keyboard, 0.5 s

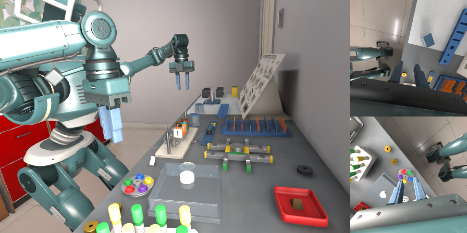R -148 150 399, -2 100 -2, -72 0 69, 26. L 27 143 954, -1 100 0, 95 1 -30, 30. Base. Camera 290, -2 29 96, 100 8 0

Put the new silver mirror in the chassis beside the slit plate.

R> d20 f11 w33 k1 e57 j4
